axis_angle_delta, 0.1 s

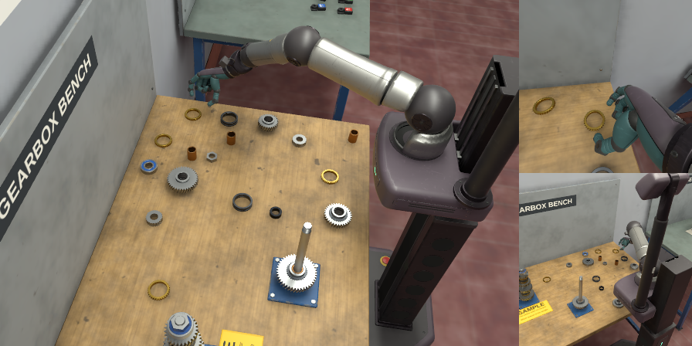R 691 -316 59, 25 47 -85, 88 -47 0, 41, tips 15 8 117, 15 85 118, 6 44 74, -10 40 66, -22 39 60. Base. Camera 389 967 1236, 4 -65 -76, -99 -14 6

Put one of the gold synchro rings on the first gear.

position: 0.8 -0.4 -0.7; rotation: 0.02 0.03 -1.00 2.0; gripper: 4.1; thumb: -0.1 0.0 0.0; middle: 0.0 0.0 0.0; ring: 0.0 0.0 0.1; little: 0.1 0.0 0.1
